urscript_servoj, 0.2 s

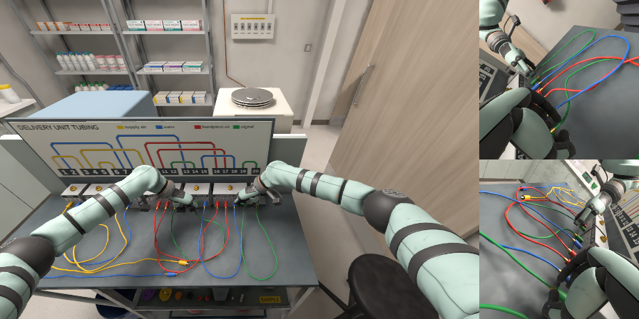R joints 65 31 -73 68 118 -56 -37, 502 -24 64, 0 1 -100, 5 100 1, 6, tips 15 26 91, 15 53 92, 5 36 62. L joints 42 46 -44 79 115 -78 -40, 480 193 66, -1 0 -100, -8 100 0, 6, tips 14 -26 90, 15 -54 92, 5 -37 62. Torso joints 360. Base. Head 0 38. Camera 95 0 641, 77 0 -64, 0 -100 0
servoj([1.1284, 0.5364, -1.2755, 1.1819, 2.0612, -0.9835, -0.6533]) # right
rq_move(235) # right
set_thumb([0.015, 0.026, 0.091]) # right
set_index([0.015, 0.053, 0.092]) # right
set_middle([0.005, 0.036, 0.062]) # right
servoj([0.7332, 0.8030, -0.7600, 1.3859, 2.0059, -1.3684, -0.6929]) # left
rq_move(235) # left
set_thumb([0.014, -0.026, 0.090]) # left
set_index([0.015, -0.054, 0.092]) # left
set_middle([0.005, -0.037, 0.062]) # left
set_torso([0.360])
set_base([0.000, 0.000, 0.0000])
set_head([-0.0006, 0.6624])

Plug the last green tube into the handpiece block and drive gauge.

servoj([1.1182, 0.4884, -1.2761, 1.1219, 2.0659, -0.9722, -0.6938]) # right
rq_move(234) # right
set_index([0.015, 0.053, 0.091]) # right
servoj([0.7299, 0.8304, -0.7451, 1.3650, 2.0701, -1.4268, -0.7582]) # left
rq_move(236) # left
set_index([0.015, -0.053, 0.092]) # left
set_base([0.000, 0.000, 0.0002])
set_head([-0.0008, 0.6603])
